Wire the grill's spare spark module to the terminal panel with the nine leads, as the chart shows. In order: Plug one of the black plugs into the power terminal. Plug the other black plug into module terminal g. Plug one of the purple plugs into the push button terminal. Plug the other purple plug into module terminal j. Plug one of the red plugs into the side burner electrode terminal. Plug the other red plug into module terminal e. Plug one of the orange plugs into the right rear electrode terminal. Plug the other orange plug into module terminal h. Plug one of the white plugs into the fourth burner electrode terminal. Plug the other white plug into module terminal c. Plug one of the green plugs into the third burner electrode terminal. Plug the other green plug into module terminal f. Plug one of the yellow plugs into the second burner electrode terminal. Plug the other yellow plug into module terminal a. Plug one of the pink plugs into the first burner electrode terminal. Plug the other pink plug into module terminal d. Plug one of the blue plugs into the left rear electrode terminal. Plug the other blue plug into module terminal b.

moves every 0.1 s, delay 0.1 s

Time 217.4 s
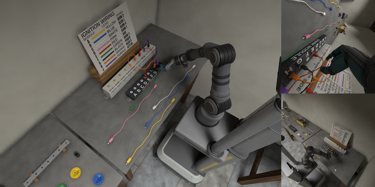C559 R536720435434557550441502419016t513519604i513559605m506536562e593636382

hold
R503500504
hold
hold
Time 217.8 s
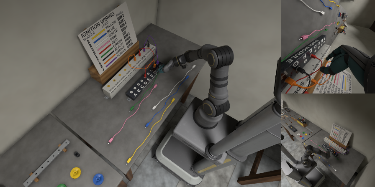C559 R535720435434557550441502420016t513519604i513559605m506536562e590636379

hold
hold
R502500502499502500500
R505500504499505500500
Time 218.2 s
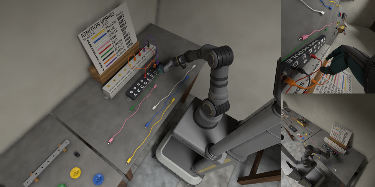C559 R534720434434557550441502420016t513519604i513559605m506536562e590636379

R511500508498509500500
R515499511497513500500
R520499515496517500500
R523500517495520500500
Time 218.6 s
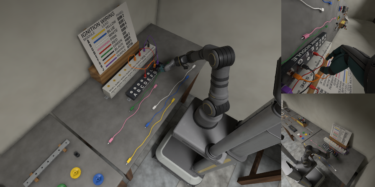C559 R538720437441559556431499427016t513519604i513559605m506536562e591635378

R525500517495521499500
R525501516494521499500
R526503515494521499500
R527504514495521500500
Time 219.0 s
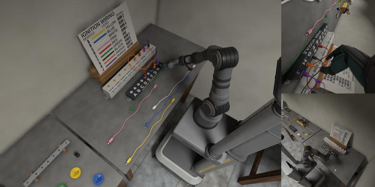C559 R548721444457563565415496448016t513519604i513559605m506536562e593633375

R529506511495522500500
R530507510495522500500
R530509509495522499500
R530510508494521499500
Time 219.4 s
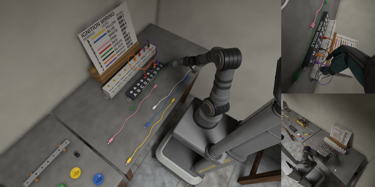C559 R559723448476567570404493473016t513519604i513559605m506536562e595632373

R530509508494521499500
R531509509495521500500
R530509509495521500500
R530509509495522499500
